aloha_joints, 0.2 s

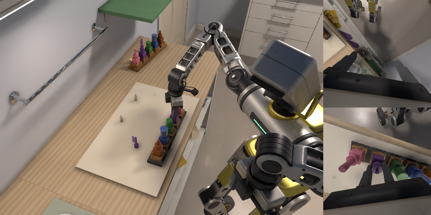R joints 46 104 -59 136 -92 74 -133, 254 -373 912, 0 0 -100, 21 98 0, 28. L joints -12 136 44 107 -40 96 -137, 329 234 1204, 0 0 -100, 0 100 0, 110. Torso joints 399. Base. Camera 640 445 1837, -26 -66 -70, -94 35 1
[-0.217, 2.373, 0.768, 1.864, -0.695, 1.671, -2.390, 1.00, 0.798, 1.823, -1.034, 2.379, -1.610, 1.297, -2.315, 0.25, 0.399, 0.000, 0.000, 0.000]

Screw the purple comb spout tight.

[-0.218, 2.370, 0.765, 1.872, -0.699, 1.664, -2.388, 1.00, 0.862, 1.809, -1.099, 2.376, -1.625, 1.311, -1.965, 0.20, 0.402, 0.000, 0.000, 0.000]
